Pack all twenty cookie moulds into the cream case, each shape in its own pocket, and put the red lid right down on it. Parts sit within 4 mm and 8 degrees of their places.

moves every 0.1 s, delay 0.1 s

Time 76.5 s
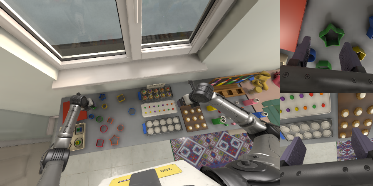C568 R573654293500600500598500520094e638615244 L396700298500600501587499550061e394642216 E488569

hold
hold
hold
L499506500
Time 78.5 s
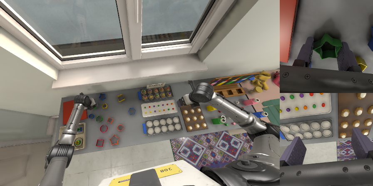C569 R573654293500600500598500520094e638615244 L397706300500600500587500550049e397643220 E488569

L482479478500507500500
L474485466500510500500
L469490458500512500500
L466494456500514500500
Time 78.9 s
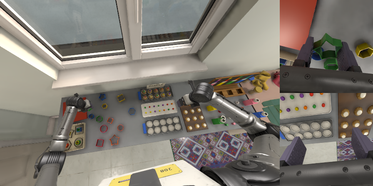C568 R573654293500600500598500520094e638615244 L392698294500600501590500544049e389639211 E488569

L466496455500515500500
L466498455499515500500
L466501455499516500500
L465502456500516500500
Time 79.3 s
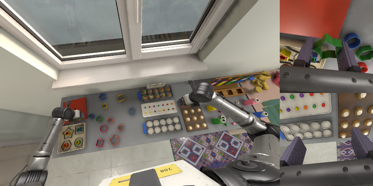C569 R573654293500600500598500520094e638615244 L377695273500600500597500522049e378630194 E488569

L466503456500515500500
L467505456500514500500
L469506459500512500500
L476506469500511500500
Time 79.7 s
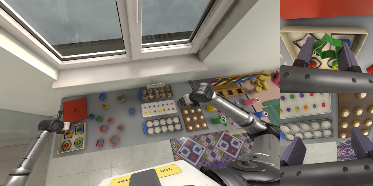C569 R573654293500600500598500520094e638615244 L363697255500600500600500500049e370618180 E488569

L484504480500509500500
L493503491500505500500
hold
hold
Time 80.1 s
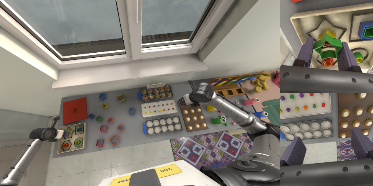C569 R573654293500600500598500520094e638615244 L356699245500600500599500488049e367612175 E488569

hold
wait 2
L500504500
L500509499
L500514499
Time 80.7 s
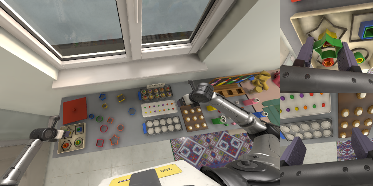C569 R573654293500600500598500520094e638615244 L356699246500600500599500488049e367613175 E488569

L500516499
L500515500
L500511500500500500506
L500506500
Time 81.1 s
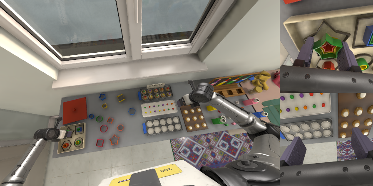C569 R573654293500600500598500520094e638615244 L356705245500600500599500488049e370617177 E488569

L500502500
hold
hold
hold
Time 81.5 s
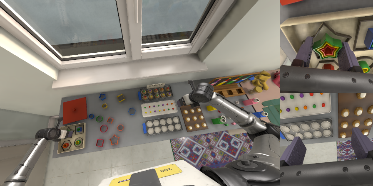C569 R573654293500600500598500520094e638615244 L356707245500600500599500488055e370618177 E488569

hold
hold
L500490500
L503480502500501500494
L512477511500502500500
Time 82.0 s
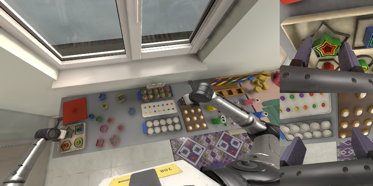C569 R573654293500600500598500520094e638615244 L356704245500600500599500488055e370617177 E488569

L525482522500503500500
L537488532500504500500
L543493536500504500500
L545496538500505500500
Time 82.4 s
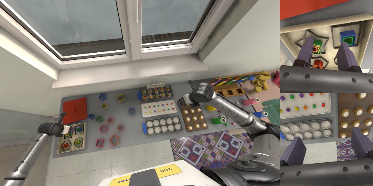C569 R573654293500600500598500520094e638615244 L367697255500600500599500483049e369617179 E488569

L545498539500505500500
L545499539500506500500
L545500538500506500500
L545502538500506500500
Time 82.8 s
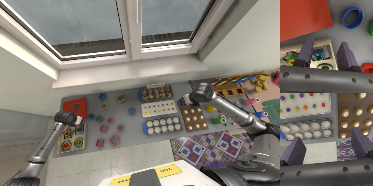C569 R573654293500600500598500520094e638615244 L386696271500600500597500476049e375627191 E488569

L545503538500506499500
L545504538500506499500
L545504538500505500500
L544505537500505500500
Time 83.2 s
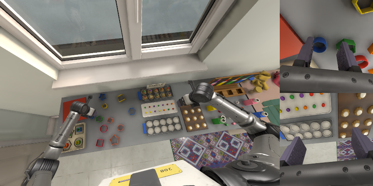C569 R573654293500600500598500520094e638615244 L404698287500600500595500467049e385637206 E488569

L542506535500504500500
L531506527500504500500
L521505517500503500500
L509503507
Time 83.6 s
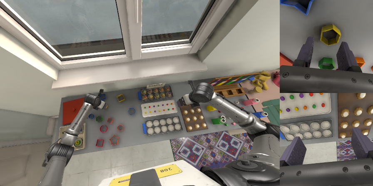C568 R573654293500600500598500520094e638615244 L419700300500600500592500462049e396642221 E488569

L503501502
hold
hold
L500506500501501500500
L500513500
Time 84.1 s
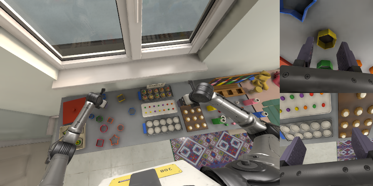C569 R573654293500600500598500520094e638615244 L421701301500600500592500461049e399642223 E488569

L501516499
L501515500500500500487
L500510500
L499505500
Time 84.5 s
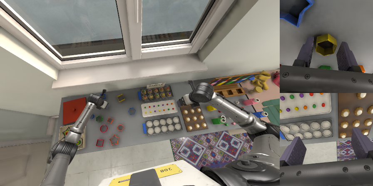C569 R573654293500600500598500520094e638615244 L421706301500600500592500460049e400643223 E488569

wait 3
L500500500500500500497
hold
hold
L500489500
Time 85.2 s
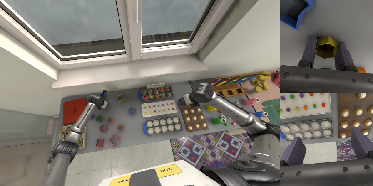C569 R573654293500600500598500520094e638615244 L421707301500600500592500460039e401644223 E488569

L498479497
L489476488
L479480475500499500500
L470486463
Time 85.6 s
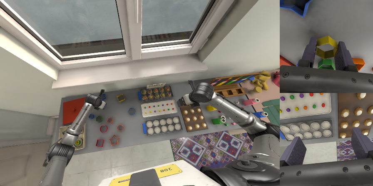C568 R573654293500600500598500520094e638615244 L418700298500600501592500460039e397642221 E488569

L465491457499499500500
L462494454499499500500
L462496454500499500500
L462498454500499500500
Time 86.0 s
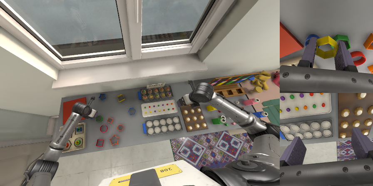C569 R573654293500600500598500520094e638615244 L404696280500600500593500462039e385637204 E488569

L462499454500499500500
L462499454500498500500
L462500454
L462501454
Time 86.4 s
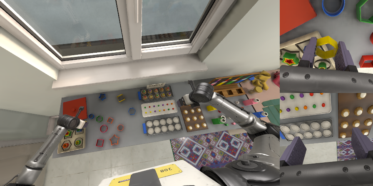C569 R573654293500600500598500520094e638615244 L390695263500600500593500464039e373625187 E488569

L461502454500499500500
L462503454
L462503454500499500500
L463504455499499500500
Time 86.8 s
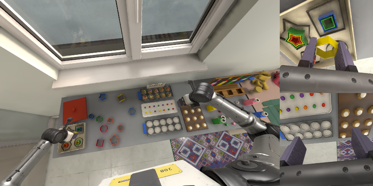C569 R573654293500600500598500520094e638615244 L373696242500600501594500465039e365608174 E488569

L465505457499499500500
L473505467500499500500e493475494
L482504478500499500500e497486495
L492503490
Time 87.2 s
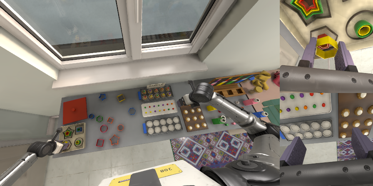C569 R573654293500600500598500520094e638615244 L360698226500600500594500466039e360593170 E488569

L497501497
hold
hold
L500504500
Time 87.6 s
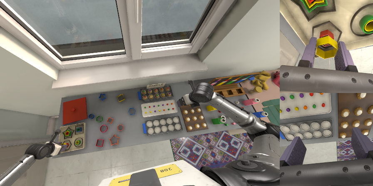C569 R573654293500600500598500520094e638615244 L358699224500600500594500467039e360592169 E488569

L500509500
L500514500
L501516501
L500515500
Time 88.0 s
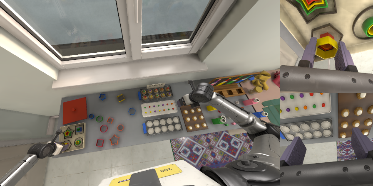C569 R573654293500600500598500520094e638615244 L358703224500600500594500467039e362596168 E488569

L500512500500500500506
L500506500
hold
hold
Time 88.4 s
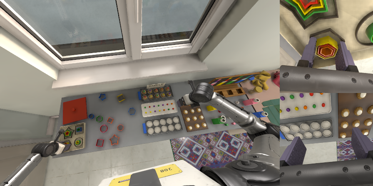C569 R573654293500600500598500520094e638615244 L358707224500600500594500467041e364601168 E488569

hold
hold
L500490500
L502481501500500500505
L512478508
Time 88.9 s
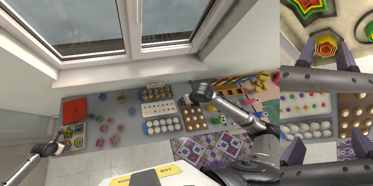C569 R573654293500600500598500520094e638615244 L358704224500600500594500467045e363600168 E488569

L526482516
L540488523
L546492526
L548496528
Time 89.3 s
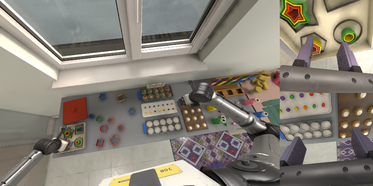C569 R573654293500600500598500520094e638615244 L370697231500600500594500467050e362597169 E488569

L547497528
L547499528500501500500
L548500528
L548501528
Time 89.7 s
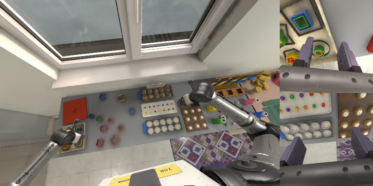C569 R573654293500600500598500520094e638615244 L390696243500600500594500466050e368612172 E488569

L548502528
L547503528
L548503528500501500500
L548503528
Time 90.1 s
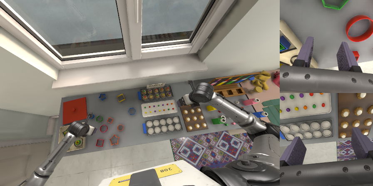C569 R573654293500600500598500520094e638615244 L409697254500600500594500466050e378628180 E488569

L547504528
L546506527
L543506525
L533505518
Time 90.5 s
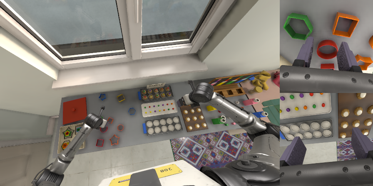C569 R573654293500600500598500520094e638615244 L429699266500600500594500465050e390642192 E488569

L521504512501501500500
L509503505
hold
hold
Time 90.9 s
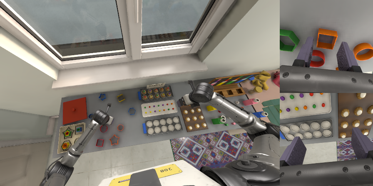C569 R573654293500600500598500520094e638615244 L437700270499600500593501464050e398647199 E488569

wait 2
L500506500
L500513500
L500516499499501499500
L500515499500501499487
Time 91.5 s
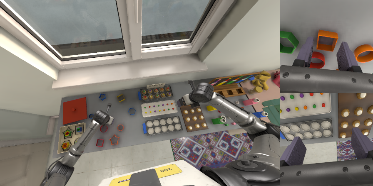C569 R573654293500600500598500520094e638615244 L437702270499600500593501464050e399647199 E488569

L500510500500500500500
L500505500
hold
hold
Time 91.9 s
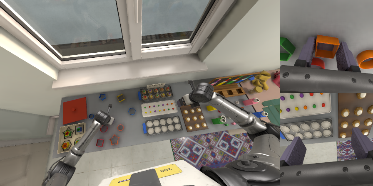C569 R573654293500600500598500520094e638615244 L437707270500600500593500464046e400648199 E488569

L500500500500500500497
L500500500
hold
hold
L500490500
